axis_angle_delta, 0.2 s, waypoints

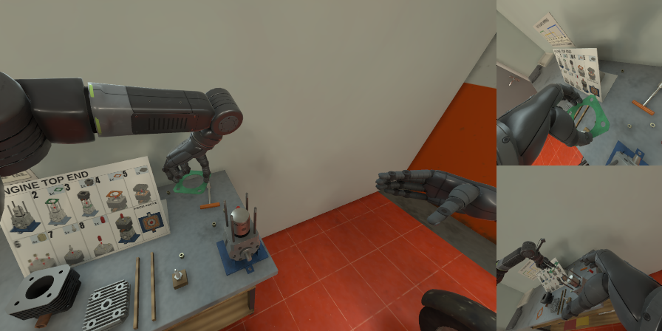R 281 -357 372, 0 99 -17, 100 -1 -7, 96, tips 15 -12 123, 21 106 124, 4 106 125, -13 107 122, -28 104 102. L 486 79 301, 0 0 -100, -24 -97 0, 64, tips 14 -6 125, 23 -84 126, 6 -87 126, -10 -43 56, -22 -42 51. Base. Camera 76 -17 640, 79 -12 -61, -15 -99 0

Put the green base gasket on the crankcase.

right position: 0.0 0.0 0.0; thumb: 0.0 0.0 0.0
left position: -1.0 -2.0 2.4; rotation: 0.01 0.01 -1.00 9.0; gripper: 5.0; thumb: 0.1 -1.6 -0.1; index: -0.1 0.8 0.0; middle: 0.0 0.7 -0.1; ring: 0.0 0.1 0.0; little: 0.0 0.0 0.0
base: 0.0 0.0 0.0
